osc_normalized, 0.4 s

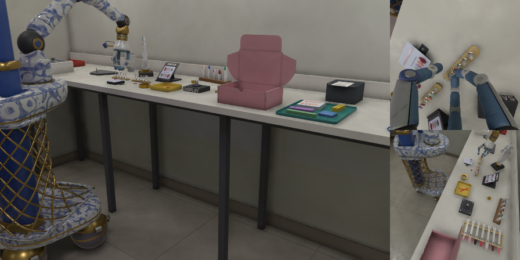R 517 -201 863, -20 4 -98, 95 -24 -20, 19, tips 0 -35 146, 8 4 147, -7 4 147. Base. Camera -1387 -1100 1153, 92 23 -30, 24 -97 -1

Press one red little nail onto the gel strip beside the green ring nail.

[0.086, -0.011, -0.046, 0.022, 0.085, 0.041, 0.73, 0.000, 0.000, 0.000, 0.000, 0.000, 0.000, 0.000, 0.000, 0.000, 0.000, 0.000, 0.000]
